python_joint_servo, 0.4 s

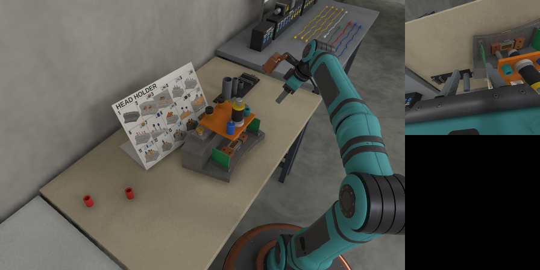R joints 24 -16 109 18 76 -60, 517 -127 249, 30 20 -93, -56 83 0, 60. Base. Camera -211 488 949, 65 -24 -72, -35 -94 1
arm.servo_j([0.414, -0.287, 1.911, 0.316, 1.327, -1.052])
arm.gripper.move(0.060)
base.move(0.000, 0.000, 0.000)

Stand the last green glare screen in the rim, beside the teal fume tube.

arm.servo_j([0.430, -0.286, 1.920, 0.316, 1.323, -1.070])
